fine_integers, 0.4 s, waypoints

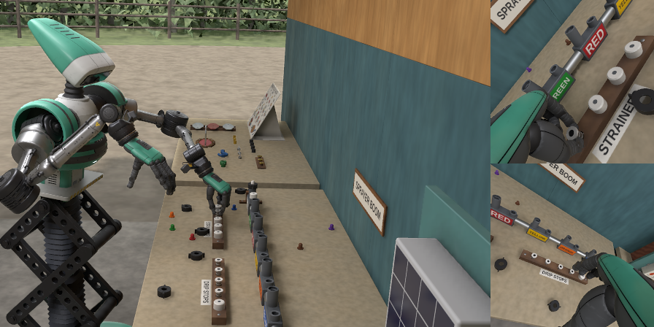R 449 -393 1123, 0 0 -100, 100 0 0, 96, tips 15 -12 123, 21 106 124, 4 106 125, -13 107 122, -28 104 102. L 533 62 891, 1 0 -100, -98 20 -1, 2, tips 15 -33 124, 16 -58 126, 6 -44 69, -10 -40 61, -21 -40 55. Base. Camera 962 -1809 1632, -17 94 -28, 98 19 4
44887,-39269,112301,-22203,-22218,10,9600,1492,-1201,12307,2112,10562,12425,393,10631,12533,-1256,10666,12164,-2816,10434,10224,53261,6199,89144,-19860,24280,-89,234,1520,-3340,12436,1573,-5782,12602,627,-4366,6932,-995,-3991,6147,-2094,-3998,5549,0,0,0

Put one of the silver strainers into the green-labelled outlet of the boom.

44863,-39262,112290,-22198,-22226,10,9600,1492,-1200,12307,2112,10562,12425,393,10631,12533,-1256,10666,12164,-2816,10434,10224,54977,6561,95042,-19856,24279,-94,0,1615,-4331,12171,1716,-4858,12289,628,-4368,6594,-992,-4086,5808,-2121,-4051,5265,0,1,0
